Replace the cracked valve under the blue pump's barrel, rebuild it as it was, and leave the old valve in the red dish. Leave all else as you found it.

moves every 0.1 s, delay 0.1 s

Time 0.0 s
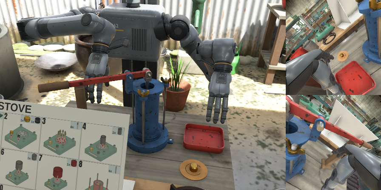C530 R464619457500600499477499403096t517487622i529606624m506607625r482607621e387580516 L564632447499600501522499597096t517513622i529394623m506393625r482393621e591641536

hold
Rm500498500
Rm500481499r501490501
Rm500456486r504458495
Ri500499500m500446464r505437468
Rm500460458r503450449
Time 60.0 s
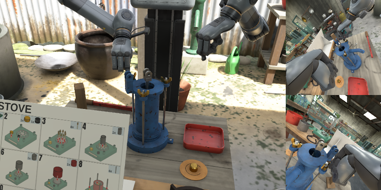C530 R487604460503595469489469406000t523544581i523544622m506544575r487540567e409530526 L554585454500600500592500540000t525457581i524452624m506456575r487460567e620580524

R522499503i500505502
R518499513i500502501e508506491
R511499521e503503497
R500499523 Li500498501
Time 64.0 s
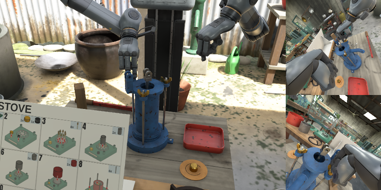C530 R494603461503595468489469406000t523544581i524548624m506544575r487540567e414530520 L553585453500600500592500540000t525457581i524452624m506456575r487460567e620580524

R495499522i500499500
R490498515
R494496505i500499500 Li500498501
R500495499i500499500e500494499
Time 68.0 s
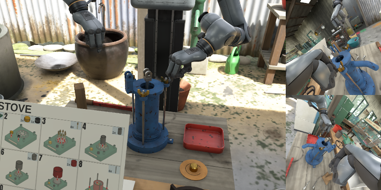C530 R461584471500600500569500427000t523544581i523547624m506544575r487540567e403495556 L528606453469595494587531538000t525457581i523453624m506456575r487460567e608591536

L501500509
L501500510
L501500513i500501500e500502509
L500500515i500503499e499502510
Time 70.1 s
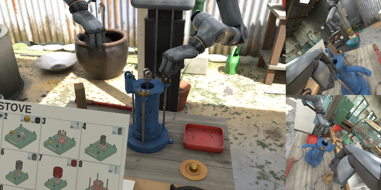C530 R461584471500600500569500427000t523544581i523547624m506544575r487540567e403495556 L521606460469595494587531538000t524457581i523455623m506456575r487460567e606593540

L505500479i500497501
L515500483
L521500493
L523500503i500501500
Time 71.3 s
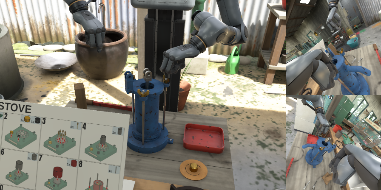C530 R461584471500600500569500427000t523544581i523547624m506544575r487540567e403495556 L522605461469595494587531538000t524456581i523457622m506456575r487460567e606593541

L501500479i500497502
L512500481i500496502
L521500488
L524500498i500499500
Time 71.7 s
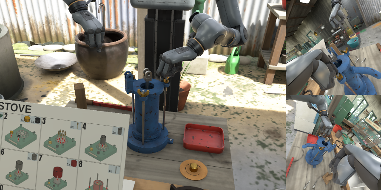C530 R460584471500600500568500427000t523544581i523547624m506544575r487540567e403495556 L521605454469595494587531538000t524456581i523454624m506456575r487460567e604592534

L521500509e509499515
L514500518i500499500
L502500521i500503499
L490500523i500504499
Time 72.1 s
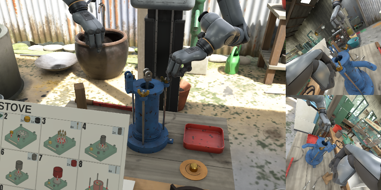C530 R461584470500600500568500427000t523544581i523547624m506544575r487540567e403495556 L528605455469595493587531538000t524456581i524447625m506456575r487460567e608592539

L482500514i500503499
L478500504i500503499
L480500492i500502499
L487500483i500501500
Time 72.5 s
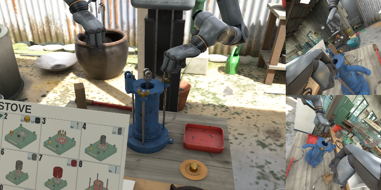C530 R461584471500600500569500427000t523544581i523547624m506544575r487540567e403495556 L523605461469595494587531538000t524456581i523456622m506456575r487460567e606593541

L497500479i500498501
L508500479i500497501
L518500485i500497501
L524500494i500498500e508498504
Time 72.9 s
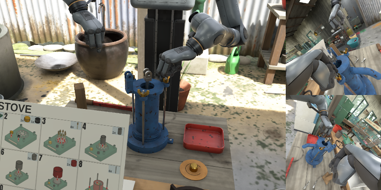C530 R461584471500600500568500427000t523544581i523547624m506544575r487540567e403495556 L520605454469595494587531538000t524457581i523454624m506456575r487460567e604592534

L523500506
L517500516
L506500521
L495499521
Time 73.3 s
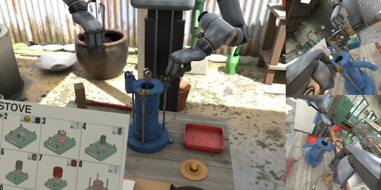C530 R461584471500600500568500427000t523544581i523547624m506544575r487540567e403495556 L528605455469595494587531538000t524456581i524451624m506456575r487460567e608592538

L485499515
L479500507
L479500495
L484500486
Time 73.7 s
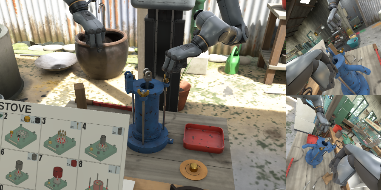C530 R461584471500600500569500427000t523544581i523547624m506544575r487540567e403495556 L523605461469595494587531538000t523457581i523454623m506456575r487460567e607593541

L493499480
L504499478
L514499483i500497501
L522500491i500497501
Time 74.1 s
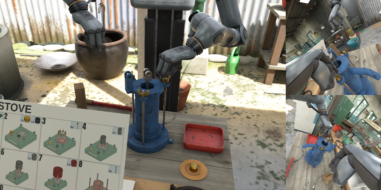C530 R461584471500600500569500427000t523544581i523547624m506544575r487540567e403495556 L520605455469595494587531538000t523457581i523453624m506456575r487460567e604592534

L523500502e509498511
L519500513e509500517
L510500520i500502499e507501519
L500500522i500503499
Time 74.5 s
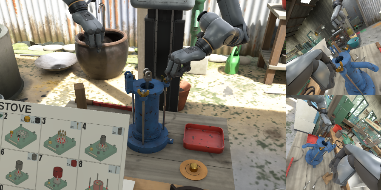C530 R461584471500600500568500427000t523544581i523547624m506544575r487540567e403495556 L527605455469595494587531538000t524456581i524449625m506456575r487460567e608592537

L488499516
L482499509
L488497503
L498495500
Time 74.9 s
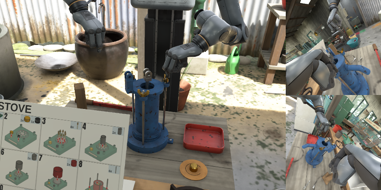C530 R461584471500600500569500427000t523544581i523547624m506544575r487540567e403495556 L524604462469595494587531538000t524456581i524452624m506456575r487460567e607593542

L502495499
hold
hold
hold
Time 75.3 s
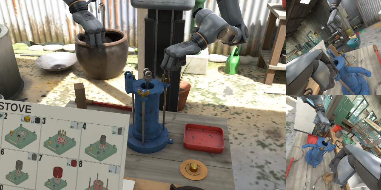C530 R461584471500600500569500427000t523544581i523547624m506544575r487540567e403495556 L524603462469595494587531538000t524456581i524452624m506456575r487460567e607593541

L500489499
L499479496
L495482485
L491491473
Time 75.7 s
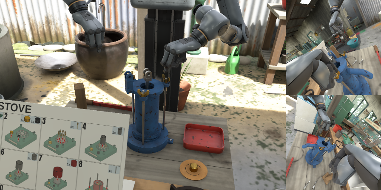C530 R461584471500600500569500427000t523544581i523547624m506544575r487540567e403495556 L523598461469595494587531538000t524456581i524452624m506456575r487460567e607592538

L487497463
L484499458e480494464
L482500459e478493465
L481500463e480491468
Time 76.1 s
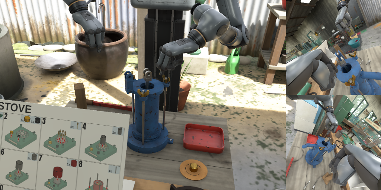C530 R461584471500600500569500427000t523544581i523547624m506544575r487540567e403495556 L518596446469595495587531538000t524456581i524452624m506456575r487460567e601590524

L478501473e481493476
L476501483
L480501491
L485501495
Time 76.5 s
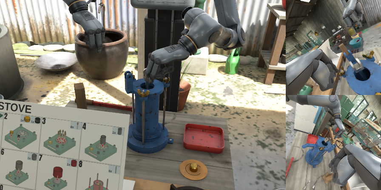C530 R461584471500600500569500427000t523544581i523547624m506544575r487540567e403495556 L509597434469595495587531538000t524456581i524452624m506456575r487460567e592587512

L492501498
hold
hold
hold
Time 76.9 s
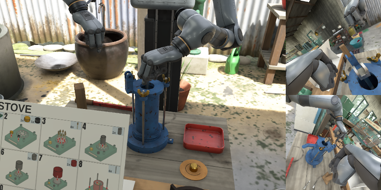C530 R461584471500600500569500427000t523544581i523547624m506544575r487540567e403495556 L504597432469595494587531538000t524456581i524452624m506456575r487460567e590586511

L505509495
L509519491
L507523493
L504521498
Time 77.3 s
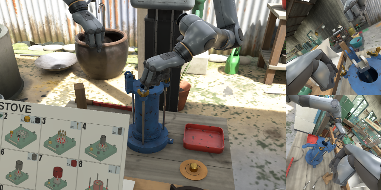C530 R461584471500600500569500427000t523544581i523547624m506544575r487540567e403495556 L507602430469595494587531538000t524456581i524452624m506456575r487460567e590586511

L502513504
L501504507
L501499508
L502500509i500501500
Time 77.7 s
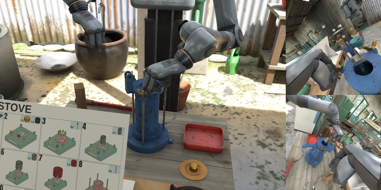C530 R461584471500600500569500427000t523544581i523547624m506544575r487540567e403495556 L508607431469595494587531538000t524456581i524451624m506456575r487460567e591588513

L501500511
L500500513i500505498
L498499514i500505498
L497499516
